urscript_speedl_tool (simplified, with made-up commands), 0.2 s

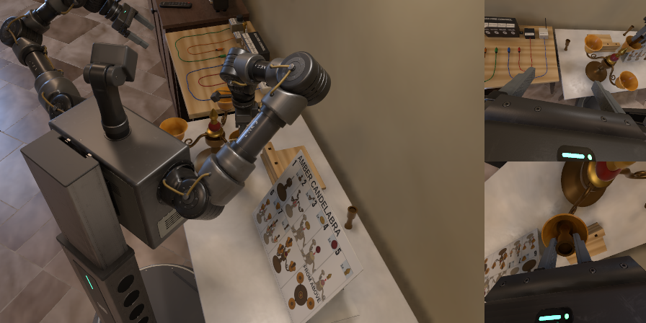R -5 974 1063, -1 100 1, 0 -1 100, 31. L -340 837 1426, 75 67 -2, -3 1 -100, 110. Base. Camera 1215, -1 72 69, 100 1 0

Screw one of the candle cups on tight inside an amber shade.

right: speedl(in_tool([0.003, -0.002, 0.001, 0.00, -0.02, 1.97]), a=5)
right: rq_move(255)
left: speedl(in_tool([0.000, 0.000, 0.000, 0.00, 0.00, 0.00]), a=5)
left: rq_move(0)
set_base([0.000, 0.000, 0.00])
